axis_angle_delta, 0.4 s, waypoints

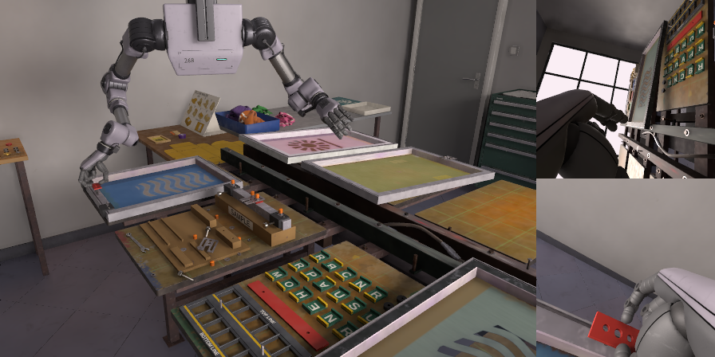R 130 -456 59, 4 3 -100, 18 -98 -2, 13, tips 15 26 109, 22 63 110, 5 44 64, -12 42 58, -28 39 52. L 427 413 282, 42 53 -74, -90 36 -26, 96, tips 15 12 123, 26 -105 124, 5 -106 125, -16 -106 122, -40 -102 103. Base. Camera 1728 -180 668, -90 23 -36, 25 97 0

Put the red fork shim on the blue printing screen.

right position: 0.0 0.0 -1.3; rotation: -0.99 0.16 0.01 0.5; gripper: 0.0; thumb: 0.1 0.5 -0.2; index: 0.0 -0.5 -0.2; middle: 0.0 0.0 0.0; ring: 0.0 0.0 0.0; little: 0.0 0.0 0.0
left position: 0.0 0.0 0.0
base: 0.0 0.0 0.0
